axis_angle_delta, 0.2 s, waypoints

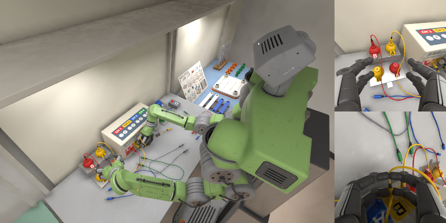R 552 61 42, 0 50 -87, 3 87 50, 0, tips 19 -8 131, 18 5 130, -18 10 129, -18 -10 129. L 559 319 163, 79 -23 -58, -26 -97 2, 77, tips 18 47 147, 18 -46 147, -18 -46 147, -18 47 147. Base. Camera 59 535 977, 41 -61 -68, -82 -58 3

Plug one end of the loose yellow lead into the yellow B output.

right position: 0.1 0.0 0.0; rotation: -0.88 -0.45 0.13 0.2; gripper: 3.5; thumb: 0.0 -1.8 0.0; index: 0.0 2.2 0.0; middle: 0.0 1.7 0.2; ring: 0.0 -1.7 0.2
left position: 0.0 0.0 0.0; rotation: -0.85 -0.53 -0.01 0.5; gripper: 7.7; thumb: 0.0 0.1 -0.1; index: 0.0 0.0 0.0; middle: 0.0 0.0 0.0; ring: 0.0 0.0 0.0
base: 0.0 0.0 0.0
